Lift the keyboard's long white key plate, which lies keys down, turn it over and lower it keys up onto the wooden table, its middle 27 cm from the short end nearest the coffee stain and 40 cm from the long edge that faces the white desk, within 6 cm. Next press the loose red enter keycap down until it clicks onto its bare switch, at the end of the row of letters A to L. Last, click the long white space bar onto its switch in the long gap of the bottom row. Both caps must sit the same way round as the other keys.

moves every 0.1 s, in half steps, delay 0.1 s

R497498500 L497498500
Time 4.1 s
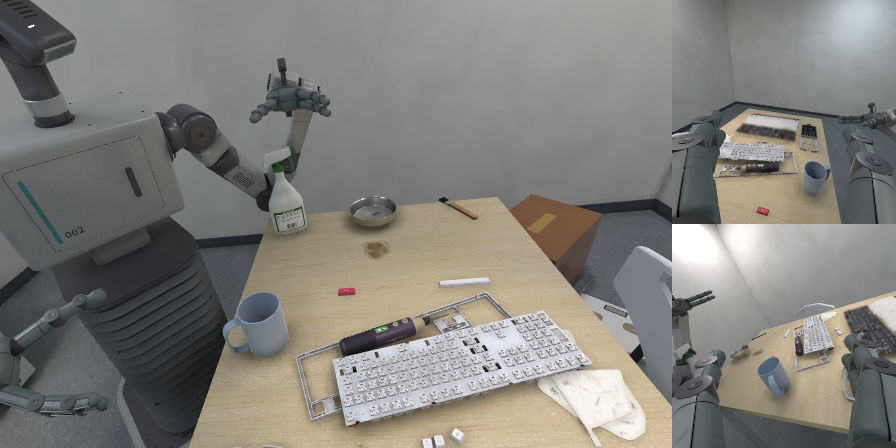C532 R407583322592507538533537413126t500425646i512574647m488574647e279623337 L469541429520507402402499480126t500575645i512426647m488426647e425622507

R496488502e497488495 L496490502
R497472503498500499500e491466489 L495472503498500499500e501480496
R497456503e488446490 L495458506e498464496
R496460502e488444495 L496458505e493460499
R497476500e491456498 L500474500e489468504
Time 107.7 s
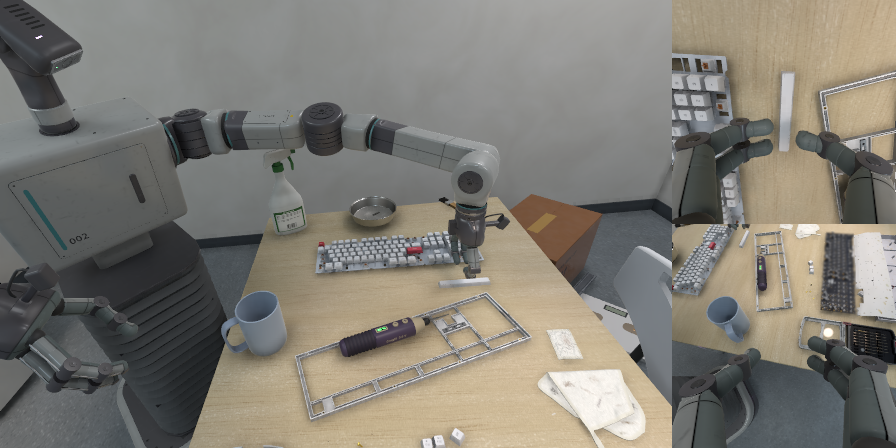C532 R416585322562577515523500403051t500465645i512534647m488534646e299590299 L557633402500600500499500400021t500520629i512482631m488482631e482560459

L500530500506500500500
L500540500507500498500
L500534500
L497526503
L496520502
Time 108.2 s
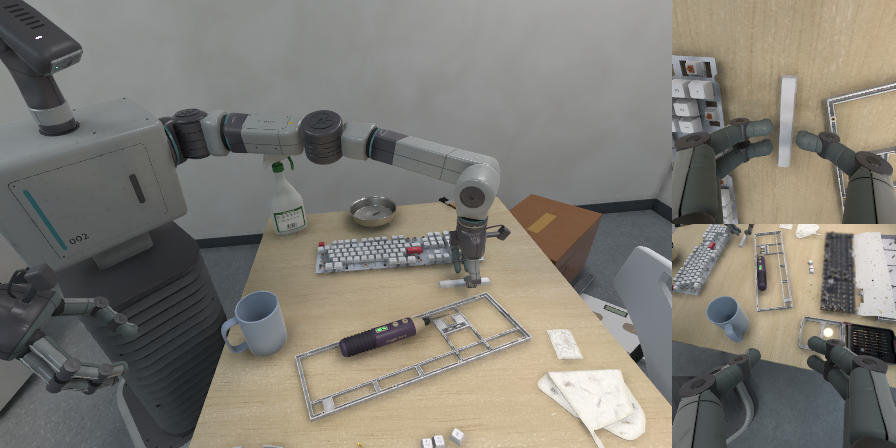C532 R416585322562577515523500403051t500465645i512534647m488534646e299590299 L558641402500600504499504400021t500520629i512482631m488482631e481564453

hold
hold
L496496502501498498500
Lt500494501i500505500m500505500
hold
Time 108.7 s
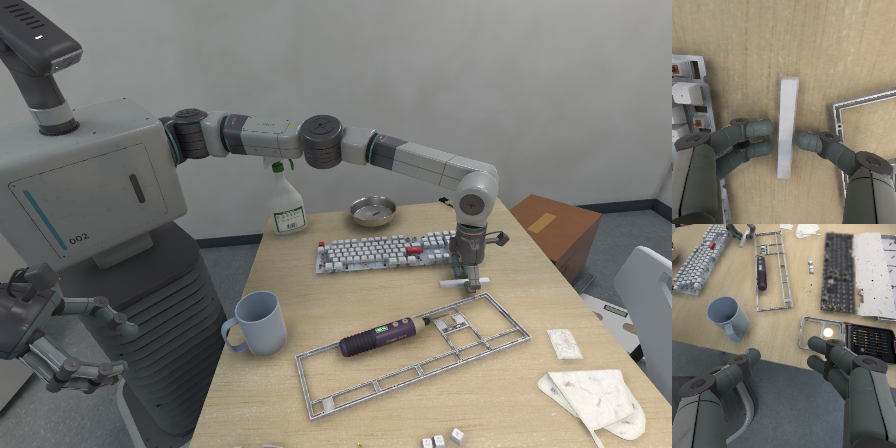C532 R416585322562577515523500403051t500465645i512534647m488534646e299590299 L558644402501600504499504400021t500520629i512482631m488482631e481565452

Lt500495500i500505500m500505500
Lt500496500i500505500m500505500
Li500505500m500505500
Lt500501499i500501499m500501499
Lt500499497i500502498m500501498
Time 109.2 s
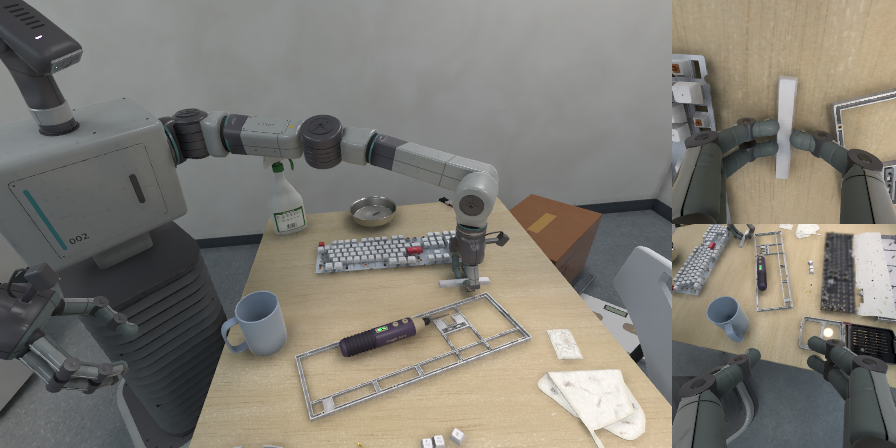C532 R416585322562577515523500403051t500465645i512534647m488534646e299590299 L558644402501600504499504400010t500514631i512488632m488488631e481565452

Lt500498497m500502498
Lt500496498i500502499
Lt500497499
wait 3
L495492503
L495486503
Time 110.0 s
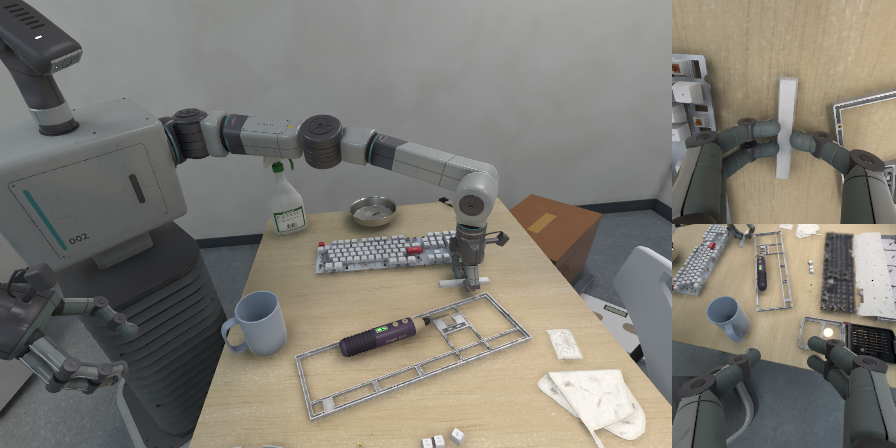C532 R416585322562577515523500403051t500465645i512534647m488534646e299590299 L558644402501600504499504400009t500514629i512488630m488488630e481565452

L496478502
L494472500
L494458500
L490444505
L472446510
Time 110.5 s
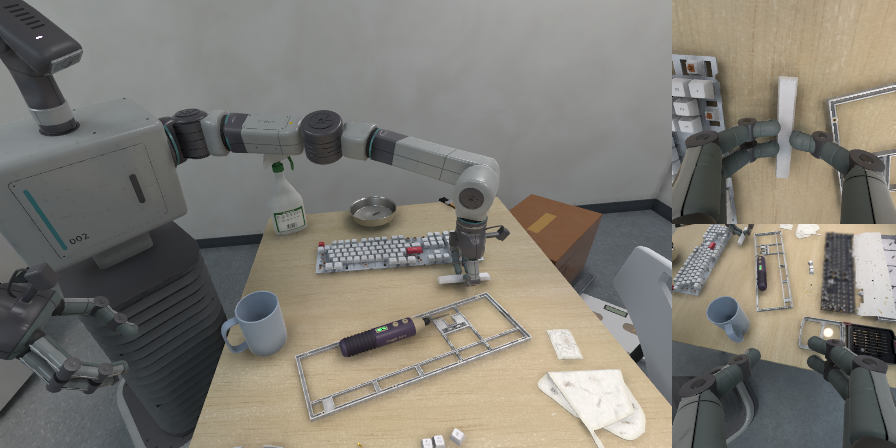C532 R416585322562577515523500403051t500465645i512534647m488534646e299590299 L558639402501600504499504400009t500514629i512488630m488488630e481562454

L452460519
L425478528
L406490535
L396496537
L399498537
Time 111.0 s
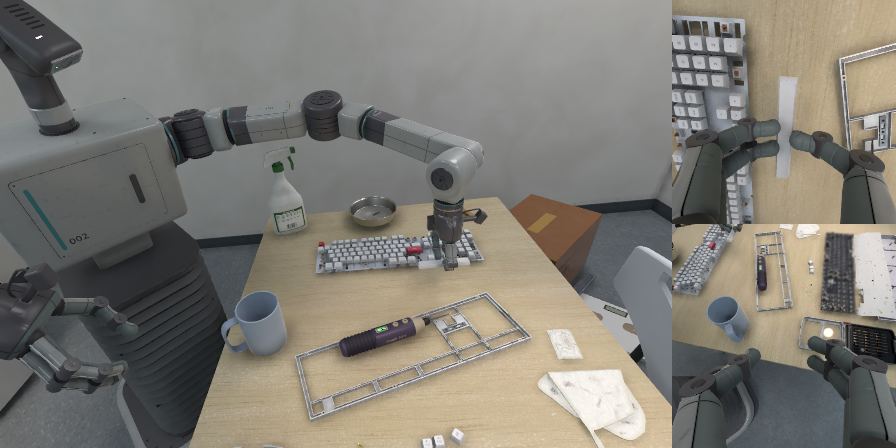C532 R416585322562577515523500403051t500465645i512534647m488534646e299590299 L544631407502600504499504400009t500514629i512488630m488488630e482555476

L396498537e483492578
R497498500 L396500537e480494572
L396498537
L398498538
L403500535
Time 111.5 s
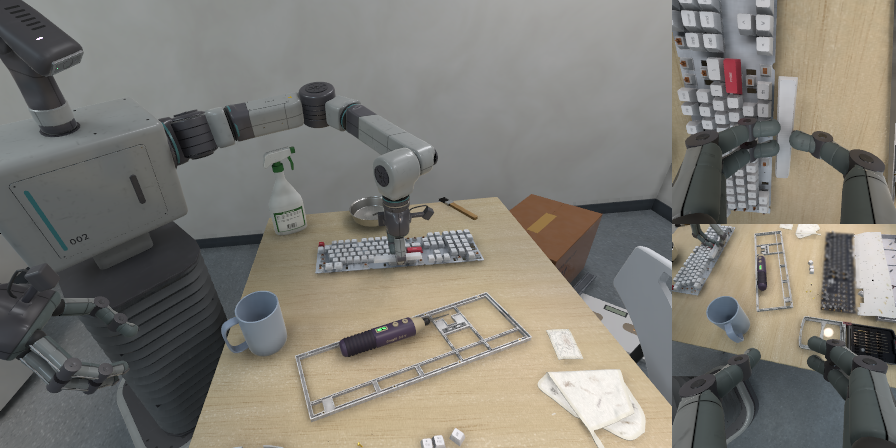C532 R416585322562577515523500403051t500465645i512534647m488534646e299591299 L518631417502600504499504400009t500514629i512488630m488488630e477553498

L412506532
L439518521
L468528512
L489522504i500503499m500502500
hold
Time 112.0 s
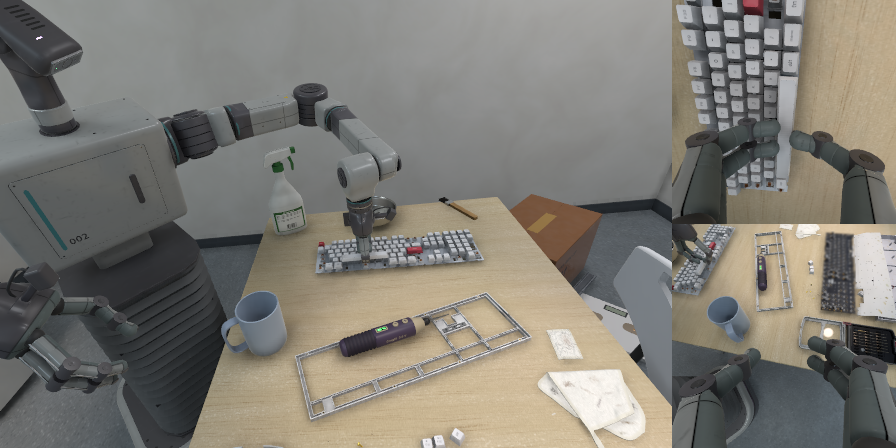C532 R416585322562577515523500403051t500465645i512534647m488534646e299591299 L501635423501600504499504400009t500514629i512488630m488488630e472556509

hold
hold
hold
hold
L501496498
hold
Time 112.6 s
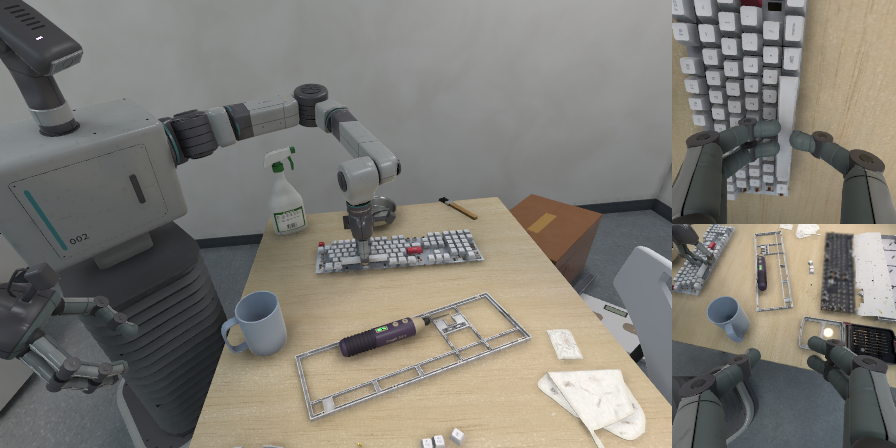C532 R416585322562577515523500403051t500465645i512534647m488534646e299591299 L500637424501600504499504400008t500514629i512489631m488489631e472556509

hold
Lt500497499i500503498m500503498
hold
L497498500
L497504500500502500500
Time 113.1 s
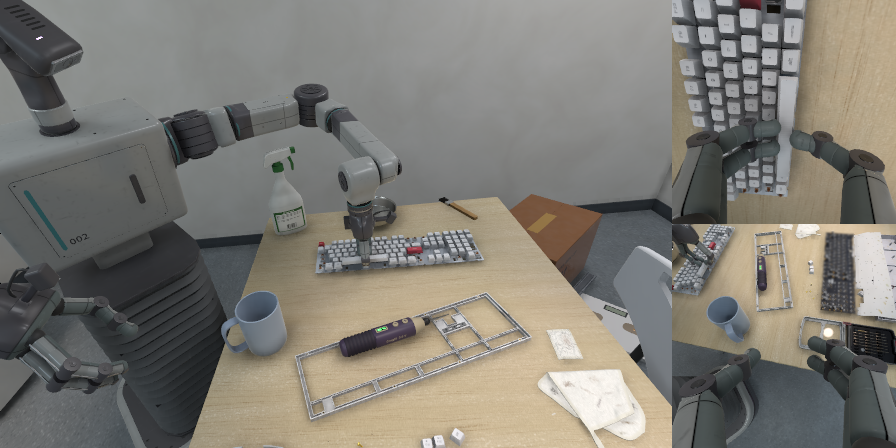C532 R416585322562577515523500403051t500465645i512534647m488534646e299591299 L501636423501600504499504400008t500514630i512489630m488489630e472556508

L498508499
L498510499
L498508499t500497499i500502500m500502500
L497504500t500499500i500501500m500501500
Lt500501500i500500499m500500499
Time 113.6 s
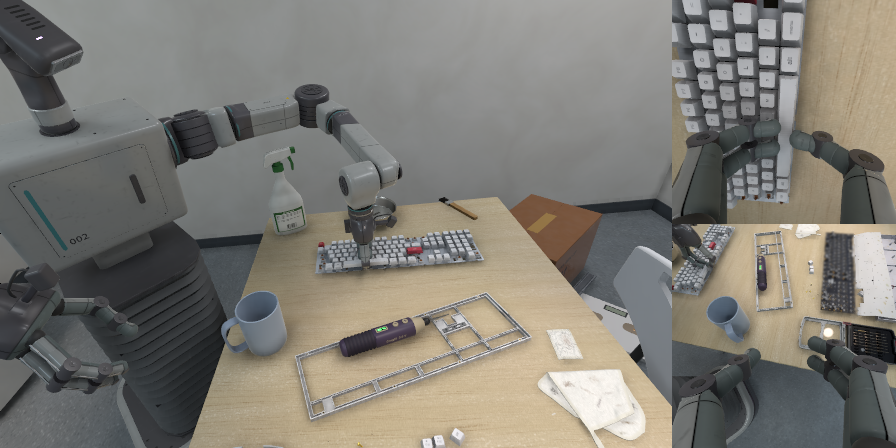C532 R416585322562577515523500403051t500465645i512534647m488534646e299591299 L501639423501600504499504400008t500514630i512489631m488489631e472556508

Lt500502500i500499499m500499499
Lt500503500i500498500m500498500
Li500496500m500496500
hold
hold
Li500499501m500499501
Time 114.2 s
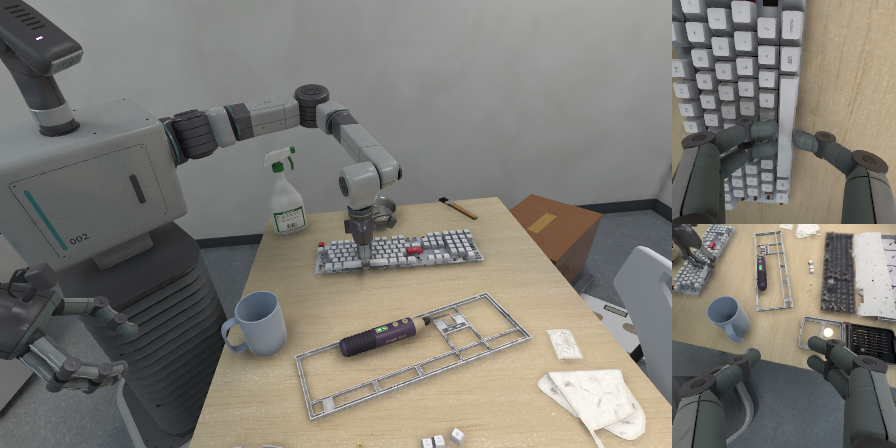C532 R416585322562577515523500403051t500465645i512534647m488534646e299591299 L501639423501600504499504400014t500517630i512486630m488486630e472556508

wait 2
L497490500494500500500
L497482500492498501500t500496500i500503500m500503500
Lt500494500i500505500m500505500
L497490500497500500500i500505500m500505500
Lt500496500i500505500m500505500
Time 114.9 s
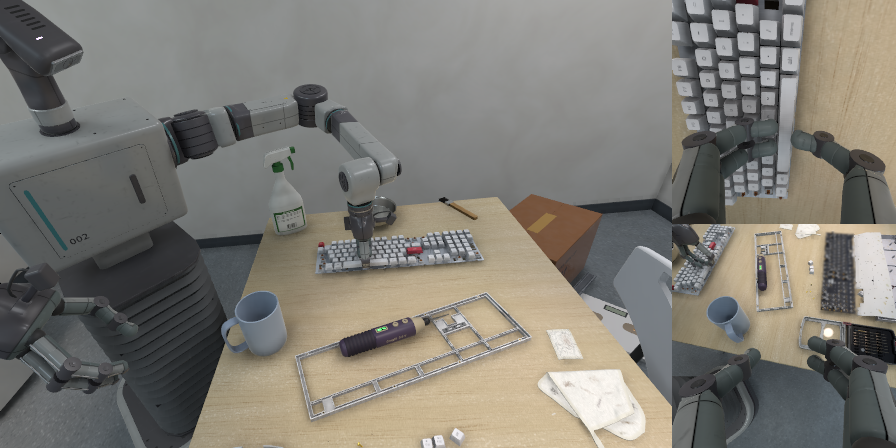C532 R416585322562577515523500403051t500465645i512534647m488534646e299591299 L501637423500600501499501400010t500514630i512487631m488487631e471556510

Lt500497500i500505500m500505500
Lt500496500i500505500m500505500
L497498500t500496500i500505500m500505500
L497504500t500496500
L499512502t500499499i500502499m500502499
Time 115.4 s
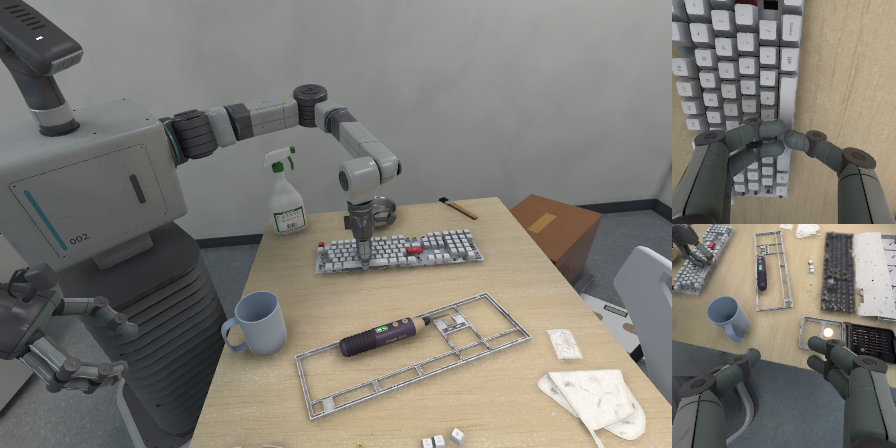C532 R416585322562577515523500403051t500465645i512534647m488534646e299591299 L501637423500600500499500400000t500508630i512494631m488494631e471556510

L499516502t500497498i500504498m500503498
L497516500t500495496i500504497m500504497
L497520500
L499526502
L497532503t500497500
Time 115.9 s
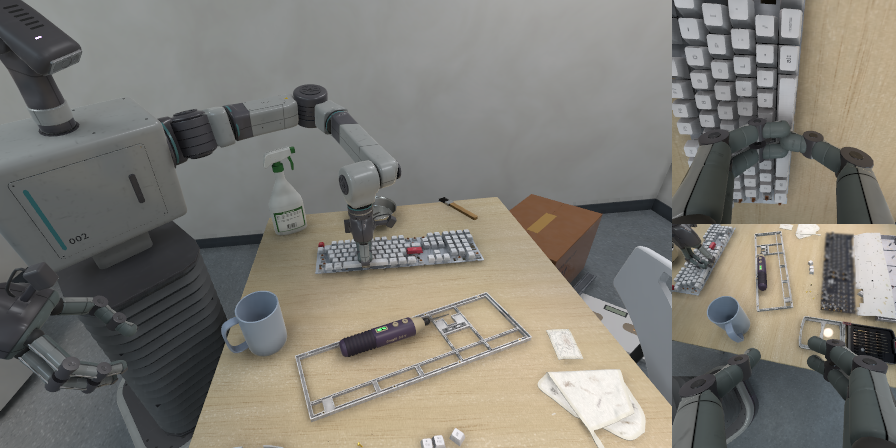C532 R415585322562577515523500403051t500465645i512534647m488534646e299590299 L501640423501600500499500400000t500505627i512498628m488497628e471557509

L499536504m500502501
L499536504
L498532506
L498512506
L498490506
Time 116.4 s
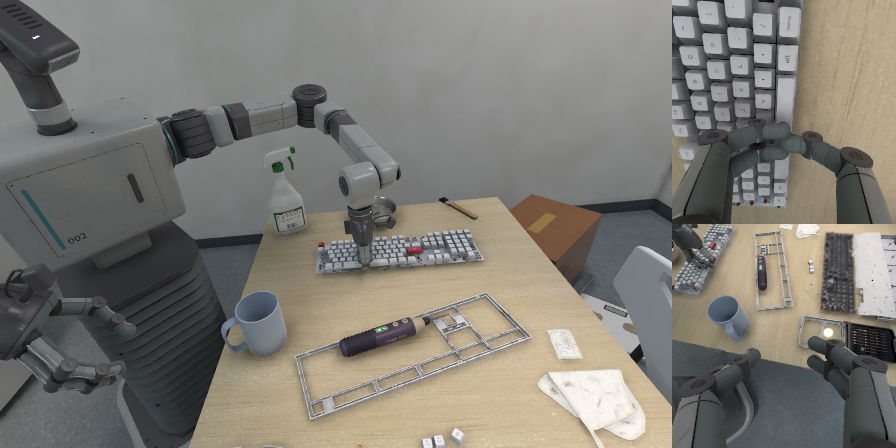C532 R415585322562577515523500403051t500465645i512534647m488534646e299591299 L501640422501600499499499400000t500504625i512498626m488498626e472557509

L498474506t500502502i500497503m500497503
L496464505t500509502i500490502m500490502
L496470502t500514503i500485502m500485502
Lt500512501i500487501m500487501
hold
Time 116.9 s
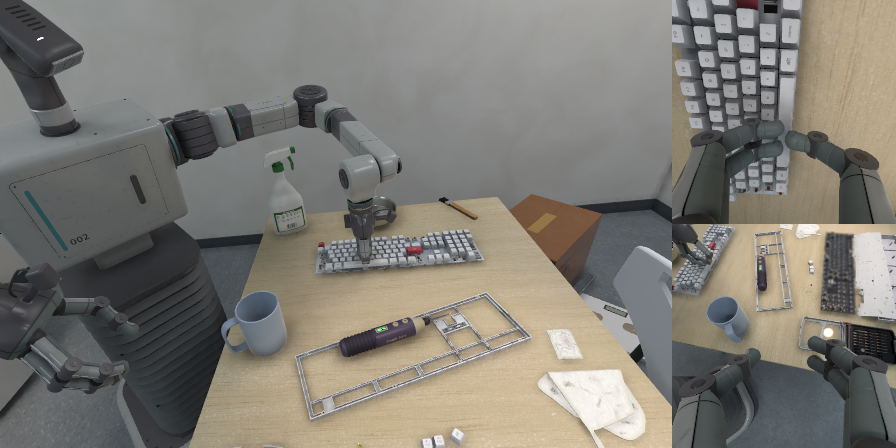C532 R416585322562577515523500403051t500465645i512534647m488534646e299591299 L501636423500600500499500400006t500512629i512489630m488490630e471557510

hold
L497496500
hold
L496478499t500504500i500496500m500496500e503488497
L495450496498500496500t500510502i500490500m500490500
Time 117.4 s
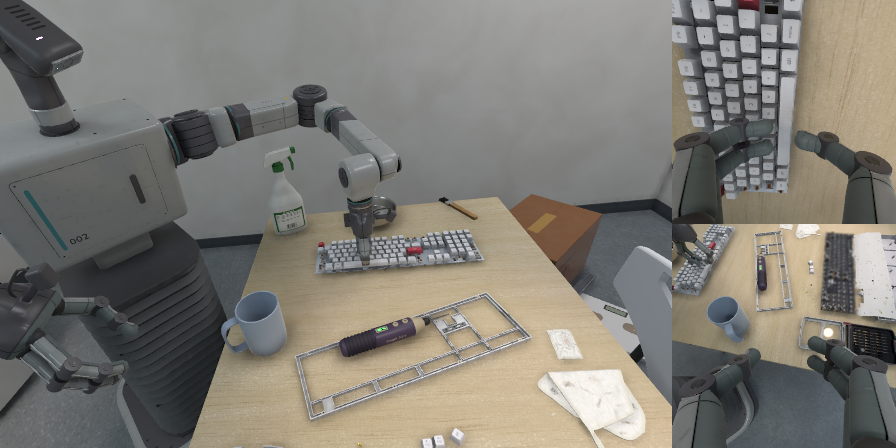C532 R416585322562577515523500403051t500465645i512534647m488534646e299591299 L501635423500600500499500400021t500519629i512482631m488482631e471556510

L495430488499500489500t500514502i500486502m500485502
L489434480500500479500t500515507i500484508m500484508
L485442471501500472500t500511507
L482448469501500469500
L484448467501500469500
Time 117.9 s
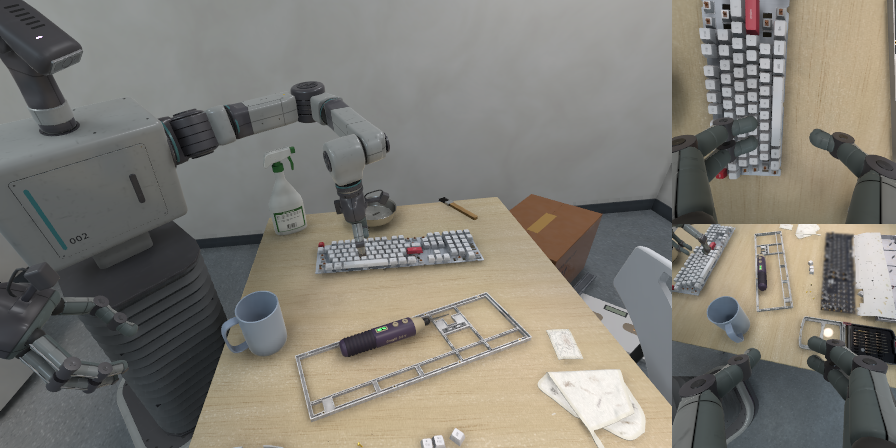C532 R416585322562577515523500403051t500465645i512534647m488534646e299590299 L499620418516599499499500400058t500538636i512463638m488463638e471553510

L482448466499500470500
L485458474500500476500
L492478488501500487500
L497492497
hold
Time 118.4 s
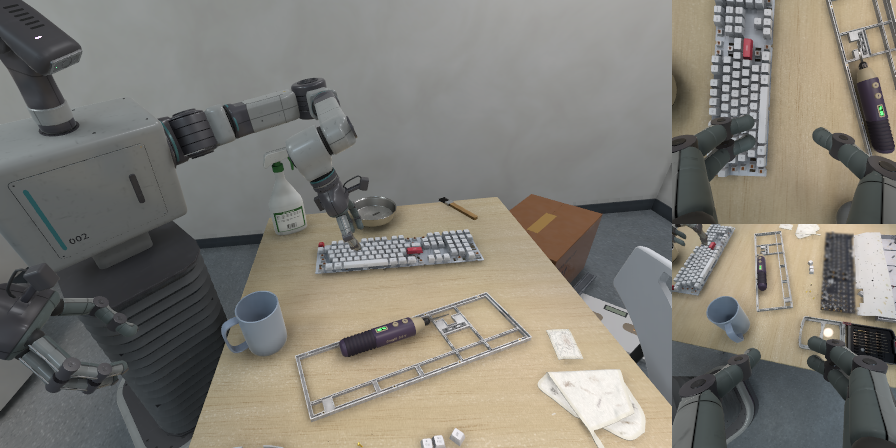C532 R416585322562577515523500403051t500465645i512534647m488534646e299590299 L497612412534594500499500400060t500539638i512462639m488462638e472551507

hold
hold
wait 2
L499500502
hold
L497498500
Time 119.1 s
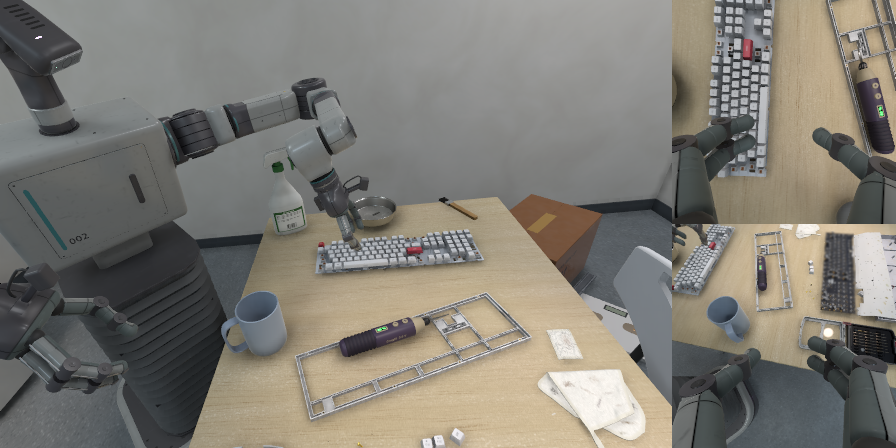C532 R416585322562577515523500403051t500465645i512534647m488534646e299590299 L497612412534594500499500400060t500539638i512462639m488462638e472551507

hold
hold
hold
hold
hold
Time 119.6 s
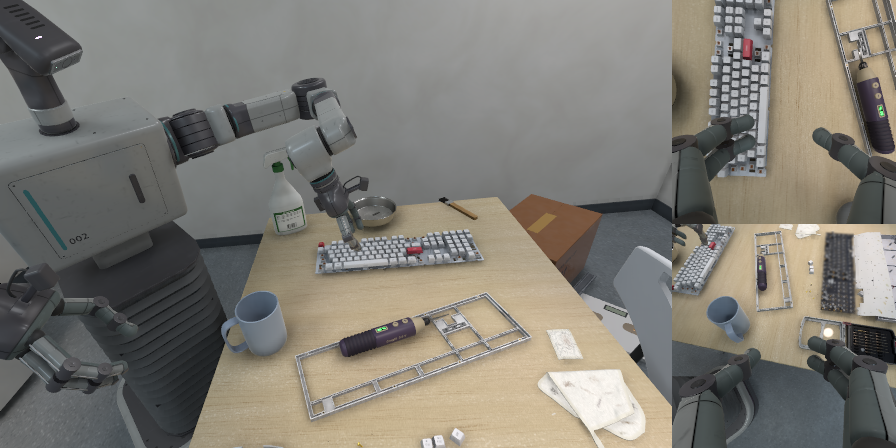C532 R416585322562577515523500403051t500465645i512534647m488534646e299590299 L497612412534594500499500400060t500539638i512462639m488462638e472551507

hold
hold
hold
hold
hold
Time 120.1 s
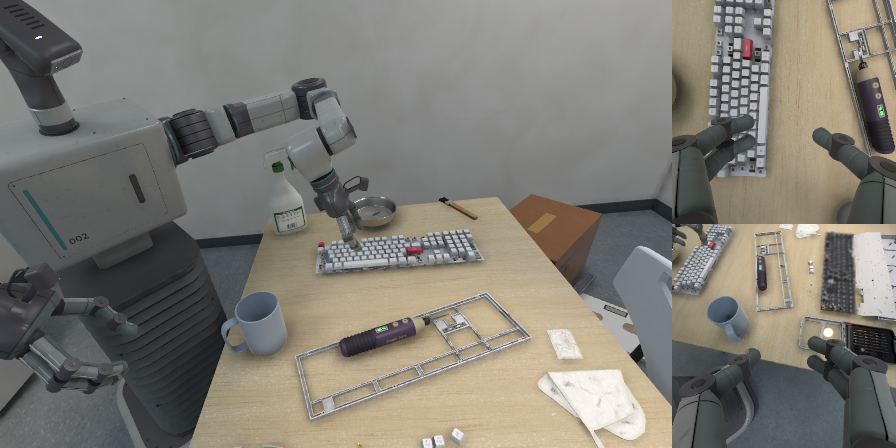C532 R416585322562577515523500403051t500465645i512534647m488534646e299590299 L497612412534594500499500400060t500539638i512462639m488462638e472551507

done
